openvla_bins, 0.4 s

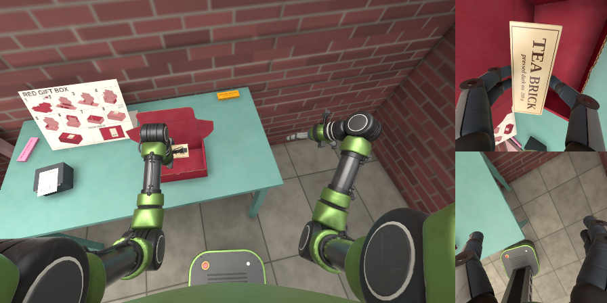R 322 -38 816, 6 18 98, 99 14 -8, 126, tips 0 -87 138, 12 86 139, -12 86 139. L -247 3 919, -7 -5 100, 8 100 5, 53, tips 0 35 145, 12 -36 146, -12 -35 147. Base. Camera 936, 0 -50 -86

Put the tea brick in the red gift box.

128 128 128 128 128 128 255 128 128 128 128 128 128 128 128 128 135 147 183 69 132 121 77 128 128 128 128 128 128 128 128 128 128 128 128
